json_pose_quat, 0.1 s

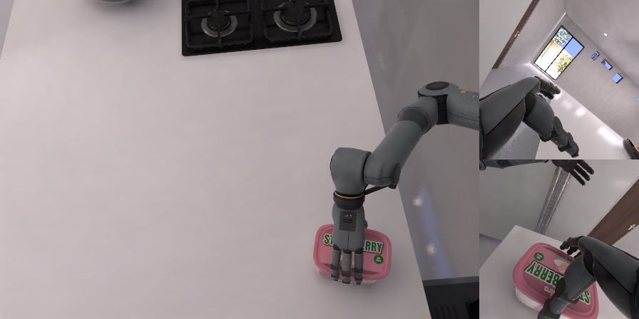R 460 -93 91, -14 11 -98, 29 96 6, 96, tips 17 -22 118, 30 115 118, 6 118 117, -19 115 117. L 451 223 274, 47 -86 -19, -88 -47 -4, 96, tips 17 13 122, 29 -106 124, 6 -107 125, -18 -107 121. Camera 671 247 1166, 3 -49 -87, -100 6 -7
{"right": {"position": [0.460, -0.093, 0.091], "rotation": [0.079, -0.142, -0.986, -0.042], "gripper": 0.096, "thumb": [0.017, -0.022, 0.118], "index": [0.030, 0.115, 0.118], "middle": [0.006, 0.118, 0.117], "ring": [-0.019, 0.115, 0.117]}, "left": {"position": [0.451, 0.223, 0.274], "rotation": [0.316, 0.655, -0.406, 0.554], "gripper": 0.096, "thumb": [0.017, 0.013, 0.122], "index": [0.029, -0.106, 0.124], "middle": [0.006, -0.107, 0.125], "ring": [-0.018, -0.107, 0.121]}}

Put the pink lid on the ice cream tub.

{"right": {"position": [0.461, -0.094, 0.090], "rotation": [0.079, -0.133, -0.987, -0.041], "thumb": [0.017, -0.020, 0.119], "middle": [0.006, 0.118, 0.118], "ring": [-0.019, 0.114, 0.117]}}
